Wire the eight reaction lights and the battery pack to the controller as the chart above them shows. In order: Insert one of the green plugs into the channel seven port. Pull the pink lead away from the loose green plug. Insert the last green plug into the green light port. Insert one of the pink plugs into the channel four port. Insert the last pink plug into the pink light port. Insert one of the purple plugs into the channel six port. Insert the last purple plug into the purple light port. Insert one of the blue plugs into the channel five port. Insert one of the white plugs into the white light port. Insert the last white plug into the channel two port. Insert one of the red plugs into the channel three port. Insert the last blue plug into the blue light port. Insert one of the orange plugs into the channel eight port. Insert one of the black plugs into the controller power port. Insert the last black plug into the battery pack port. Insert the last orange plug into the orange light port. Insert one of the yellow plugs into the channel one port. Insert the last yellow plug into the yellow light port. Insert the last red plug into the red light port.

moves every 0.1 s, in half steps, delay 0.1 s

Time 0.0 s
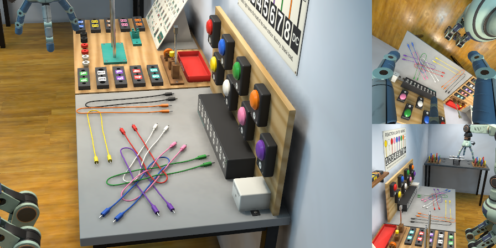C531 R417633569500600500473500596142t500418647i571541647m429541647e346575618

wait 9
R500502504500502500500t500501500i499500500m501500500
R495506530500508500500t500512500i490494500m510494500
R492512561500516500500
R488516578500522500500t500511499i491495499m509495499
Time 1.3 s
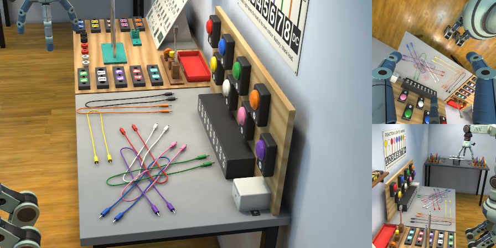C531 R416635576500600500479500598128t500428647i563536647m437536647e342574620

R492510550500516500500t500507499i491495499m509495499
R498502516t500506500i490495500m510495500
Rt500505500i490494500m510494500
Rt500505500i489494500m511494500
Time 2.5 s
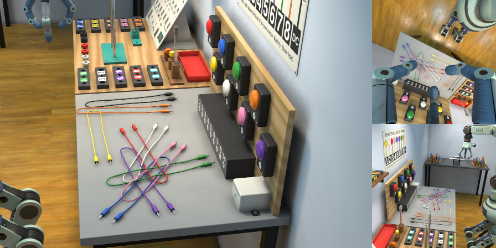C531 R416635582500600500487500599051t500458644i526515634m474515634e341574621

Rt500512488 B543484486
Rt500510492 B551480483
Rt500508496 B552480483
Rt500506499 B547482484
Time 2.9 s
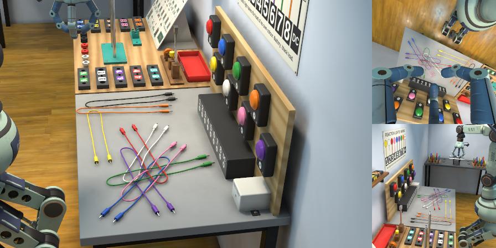C531 R438636576500600500491500600034t500472633i520512633m480512633e363574619

Rt500505500 B537486487
Rt500495502i495497498m505497498 B524491491
Rt500502500i499500500m501500500
hold
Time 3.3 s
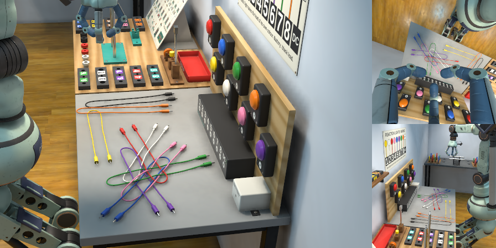C531 R450636572499600500494500600030t500473634i518510632m482510632e375574617

hold
hold
Ri501500500m499500500
hold
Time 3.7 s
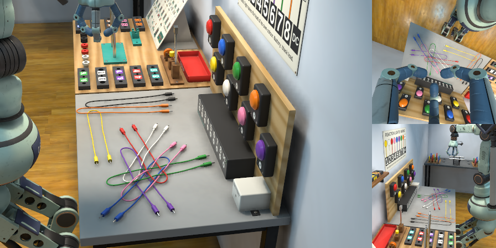C531 R449636573500600500494500600029t500477633i519511633m481511633e374574617

hold
hold
R500510500e500510500
R500524500e501524502
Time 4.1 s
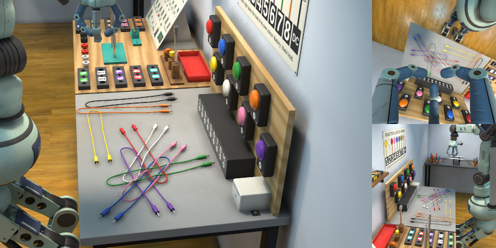C531 R449637573500600500494500600029t500477633i520511633m480511633e374575617

R500538500e503536501
R500548500e503540501
R500552500e503540503
R500546500e503540503
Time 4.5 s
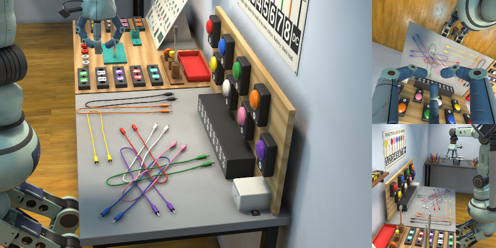C531 R449647573499600500494500600029t500477633i520511633m480511633e375583618

R503544501e503540503
R503542501e505540502
R504540500499500503500e508540503
R507546502e511544502
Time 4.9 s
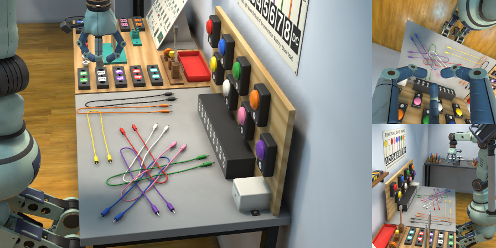C531 R449656573499600500494500600029t500477633i520511633m480511633e376592618

R509546501e511546502
R507534502e510546505
R503516501e506528504
hold
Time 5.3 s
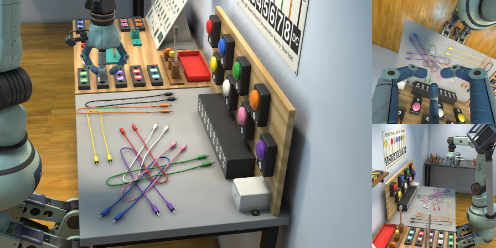C531 R451663573498600500494500600029t500477633i520511633m480511633e378601619

hold
R500504500501500502500
hold
hold
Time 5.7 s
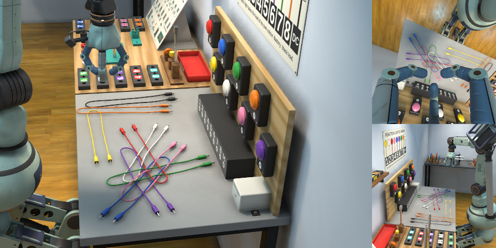C531 R450663573498600500494500600029t500477633i520511633m480511633e378600619

R514514508500502500500
R532532515500506500500
R551552525502518499500
R567568534504534499500
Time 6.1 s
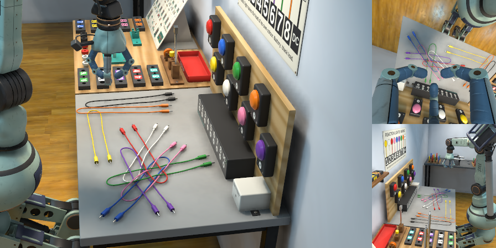C531 R457670576498600500500500600029t500477633i520511633m480511633e381600616

R575578539506542498500
R579580542505546496500
R579580542505546496500
R581582541505546496500
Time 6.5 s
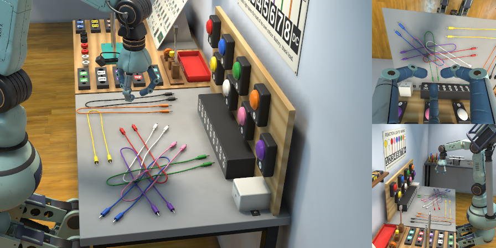C531 R473687585499600504533497594029t500477633i520511633m480511633e394602610

R580582540504546494500
R578580540506548493500
R579582542506548493500
R581580541504546494500
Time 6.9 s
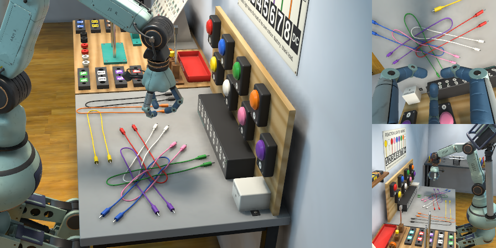C531 R490704594503600506563493577029t500477633i520511633m480511633e410608607

R581582541504548494500
R578582540503546492500
R570576537502542493500
R563568533502538495500
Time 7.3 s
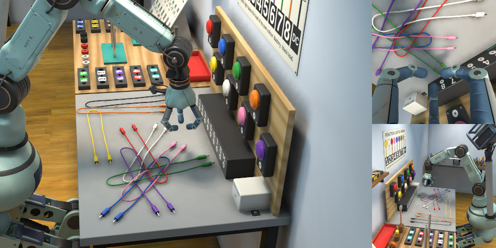C531 R507722603508599506585490552029t500477633i520511633m480511633e426617607

R546556523502524495500
R527544513
R513524506
hold
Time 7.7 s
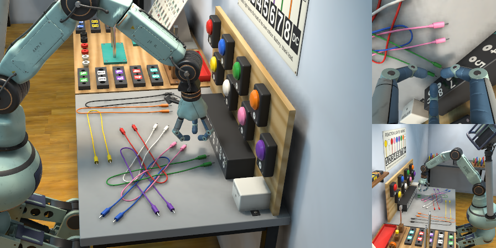C531 R514731607510599506590488543029t500477633i520511633m480511633e434623608

hold
hold
R501522497500502500500
R505544496
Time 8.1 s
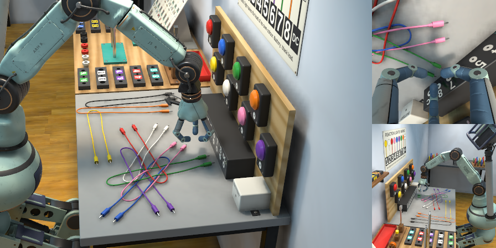C531 R514733607511599506590488542029t500477633i520511633m480511633e434623608

R507558495500502500500
R505558496
R503554497
R501546497
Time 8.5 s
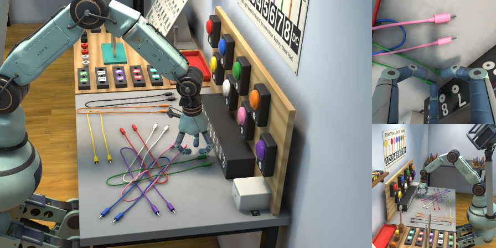C531 R515745606511599506590488542029t500477633i520511633m480511633e440629607

R501534497
R500522500
R500510500
R500506500
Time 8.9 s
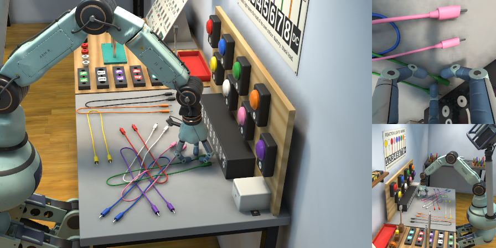C531 R515750605511599505590488542029t500478632i520511633m480511633e442631607

R500506500500502500500
Rt500499502
hold
hold
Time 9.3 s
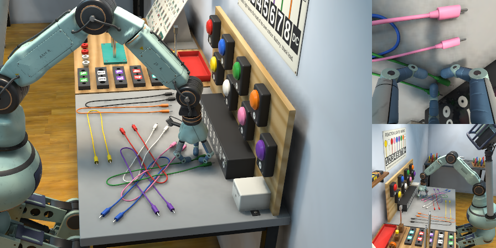C531 R515750605511599505590488541029t500478631i520511633m480511633e442631607

Ri492496502m508496502
hold
Ri492496502m508496502
Ri491494499m509494499
Ri490494497m510494497
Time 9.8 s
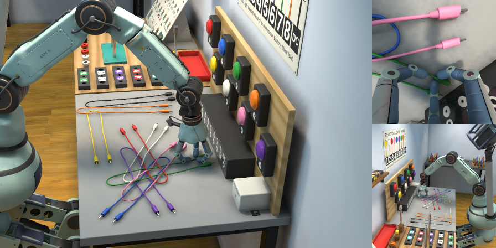C531 R515750605511599505590488541016t500478631i511506635m489506635e442631607

Ri489494496m511494496
Ri489495495m511495495
Ri488496494m512495494
Rt500499502
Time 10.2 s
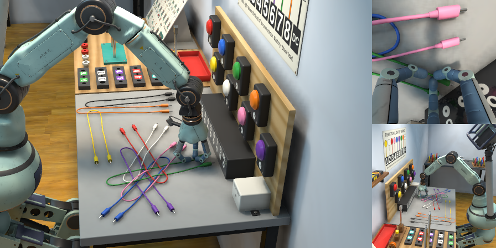C531 R515750605511599505590488541010t500478632i508502636m492503636e442631607

Rm512497493
R500506500
hold
hold
R500500500
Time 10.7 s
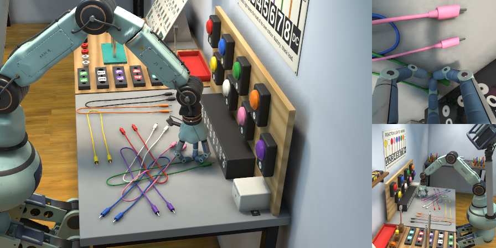C531 R515750605511599505590488541010t500477632i508502636m492502636e442631607

R500490500
R498478501500502500500
R497464503500508500500
R493448509500518500500
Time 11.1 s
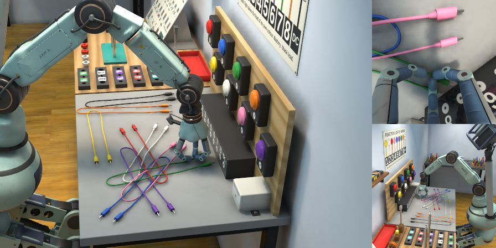C531 R515746605511599505591488540010t500477634i508501636m492501636e440629607

R493444516500526500500
R507476517500526500500
R521514515500522500500
R523528508500512500500
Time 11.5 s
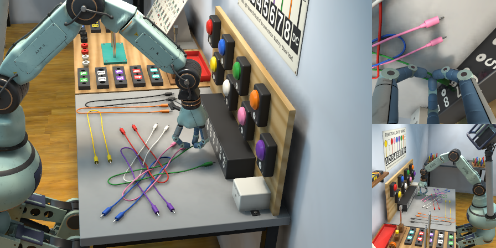C531 R515739608512599503597488523010t500477634i508501636m492501636e438627609

R514520503
R505510502
hold
hold
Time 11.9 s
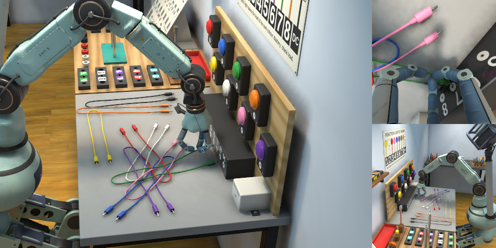C531 R518743609512599502597488520010t500477634i508501636m492501636e440629609

hold
hold
hold
R504500494
R507502491
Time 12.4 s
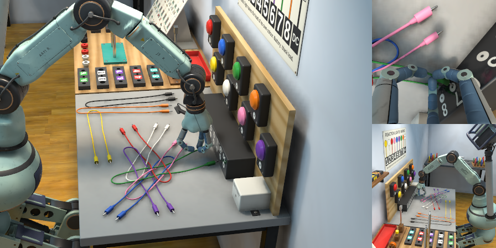C531 R518743609512599502597488520010t500477634i508501636m492501636e440630609

R510506492
R512508493
R513510495
R513508495
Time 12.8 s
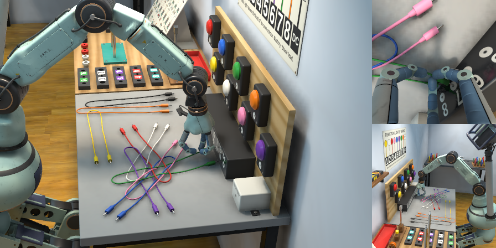C531 R520744607512599503597488520010t500477634i508501636m492501636e442632608

R508500499
R506492504
R507486506501500491500
R509486505503500481500
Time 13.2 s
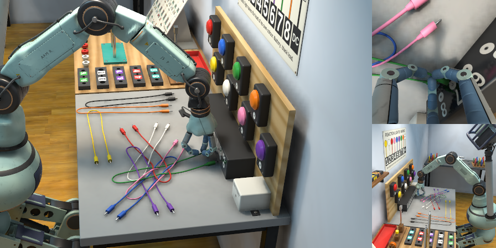C531 R522744607512599503597487520010t500476634i508499635m492500635e442631608

R513490506507500474500
R520494507508500467500
R522496506506500461500
R526494507506500461500
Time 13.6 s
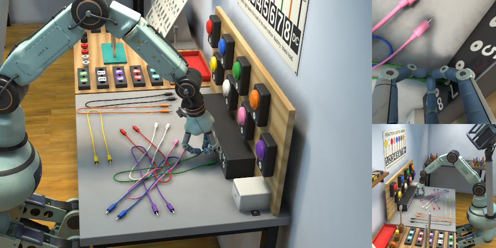C531 R524743609532595507593468519013t500475634i508496635m492496635e438627608

R529494504504500473500
R529494502m512505495
R526494505
hold
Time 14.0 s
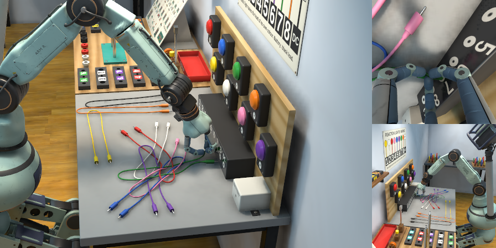C531 R527742609544589510587455518018t500473634i508491632m492491632e437626608

hold
hold
hold
hold
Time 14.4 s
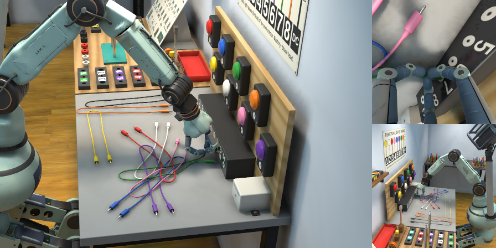C531 R527742609545589510587454518018t500473634i508491632m492491632e437626608

R507496502
R497496499
R506496500
R519496503
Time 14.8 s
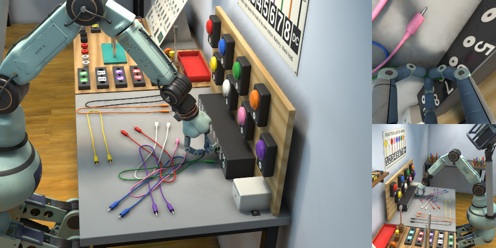C531 R526742609545589510587454518014t500475634i508494634m492494634e436625608

R526494505
R530494505
hold
hold
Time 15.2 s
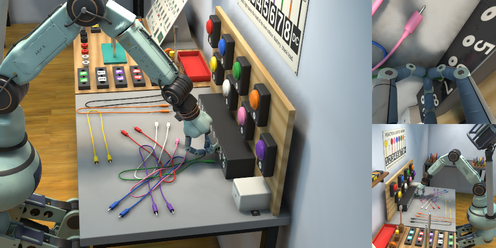C531 R527742609545589510587454518019t500473635i508490632m492490632e437626608

hold
hold
R507496502
R497496497
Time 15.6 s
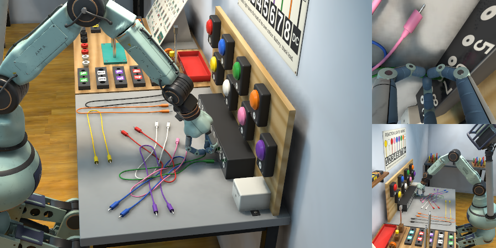C531 R527742609545589510587454518019t500473634i508490632m492490632e437626608

R504496499
R518496502
R527494504
R533494507
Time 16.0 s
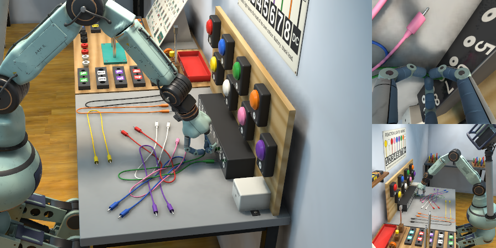C531 R526742609545589510587454518016t500474634i508492633m492492633e437626608

R530494505
hold
hold
hold
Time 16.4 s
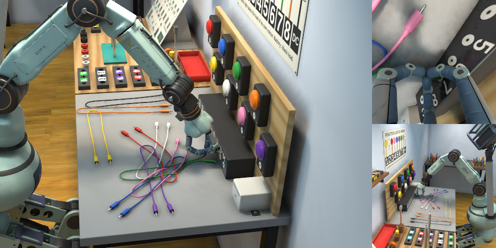C531 R527742609544589510587455518020t500473634i508489631m492489631e437627608

hold
hold
R504496500
R489498498
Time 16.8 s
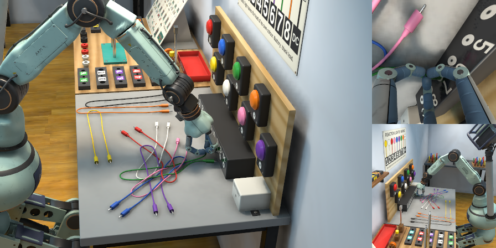C531 R527742609545589510587454518020t500473634i508489631m492489631e437626608

R481500497
R483500496
R490500497
hold
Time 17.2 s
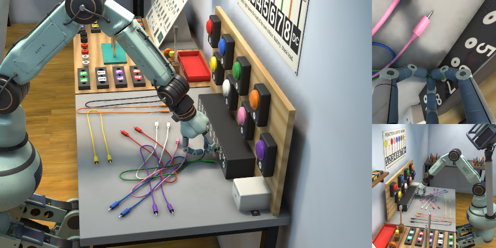C531 R524742608546588510587453518010t500476634i508500636m492499636e435624608

R497498499
hold
Rt500508499i502505496m498506496
Ri507508495m493509495
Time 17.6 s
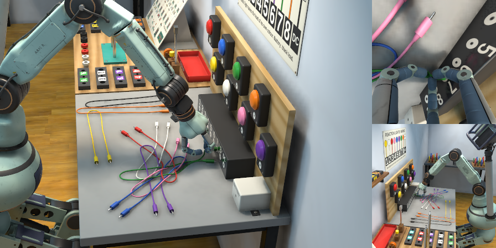C531 R524742608546588510587453518010t500478634i509501636m492501636e435624608

Ri507509495m492509495
Ri505507497m494507497
Ri501502501m499501501
R500496500i499499502m501499502
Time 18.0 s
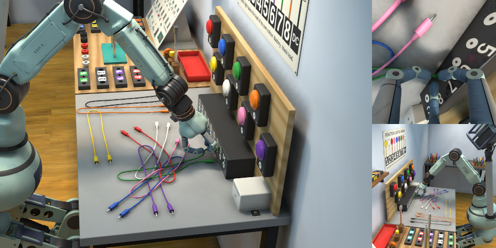C531 R524742608546588510587453518019t500484633i515510631m485510631e435624608

R498492501m502498502
R494482500
R487470499m501499500
R472452494
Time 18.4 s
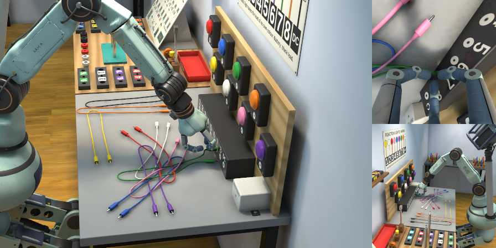C531 R522738608546588510586453518015t500485633i514508633m486508633e432621608

R460446490500498500500
R466462485498488507500
R479484480495474515500
R487496473493460520500
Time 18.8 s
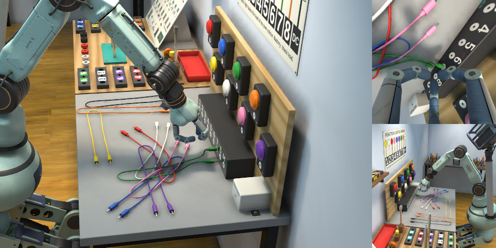C531 R515730605541590512586457527015t500485633i514508633m487508633e425616607

R486498471491452525500
R485498472486448525500
R485498474483448524500
R486500475485454521500
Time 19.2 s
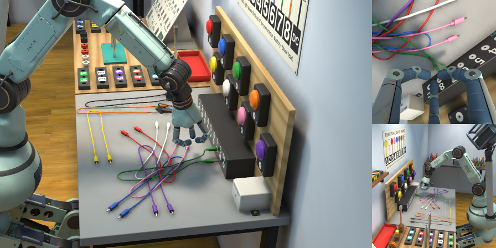C531 R511730599519597515575476561015t500485633i514508633m487508633e429619604

R488502479485460517500
R492504486489474511500
R495506493493488505500
hold
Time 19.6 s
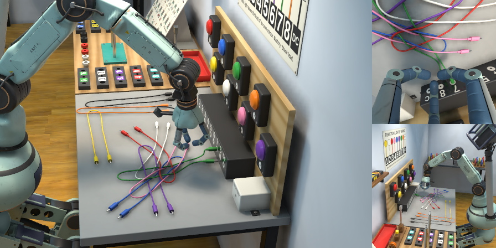C531 R509730596508599510562487577015t500485633i514508633m487508633e432622603

R498502501500498500500
hold
hold
R497522499495506504500
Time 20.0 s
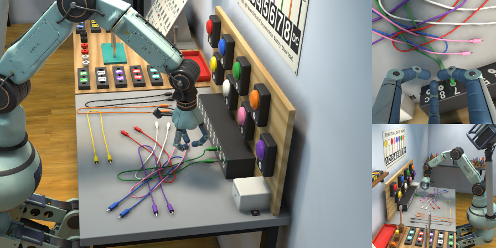C531 R509731596508599510562487578015t500485633i514508633m487508633e432622603

R494546496492510507500
R494560496493512509500
R493562494492512507500
R494556496493506505500
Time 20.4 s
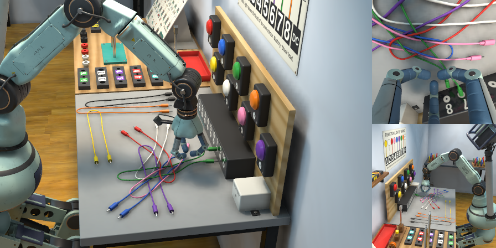C531 R507742594502600504568496573015t500485633i514508633m487508633e438627603

R496548500
R497536499500500500500
R500522500
R500510500
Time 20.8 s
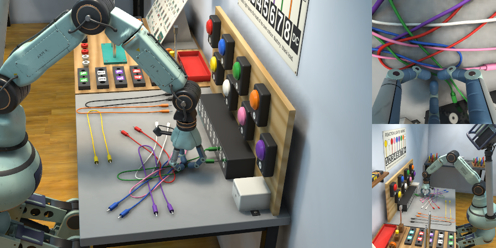C531 R507750594502600503569497573015t500485633i513508632m487508633e441630603

hold
hold
hold
Ri500499501
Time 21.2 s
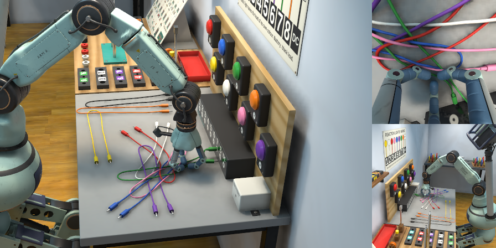C531 R507750594502600503569497573015t500485632i513508632m487508633e441630603

Ri492495501m508495501
hold
Ri491495500m509495499
Ri490494497m510494496
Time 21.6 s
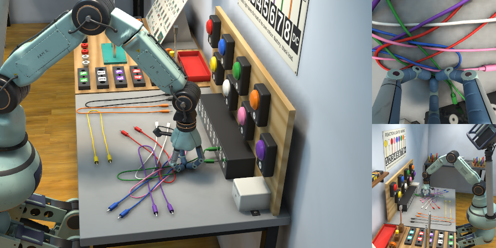C531 R507750594502600503569497573005t500485633i508505634m494504634e441630603

Ri490494495m511494494
R501506497i489493495m511494494
Ri489493494m512495493
Rm513496492
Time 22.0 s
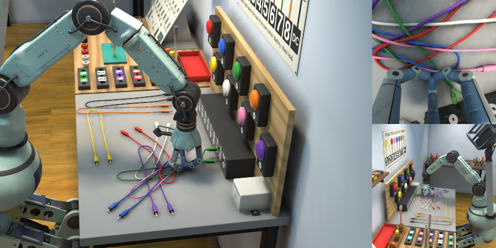C531 R507750595502600503569497572002t500484633i506504634m497497632e441630603

Ri488493493m513497491
Rm514497491
Rm514497490
hold
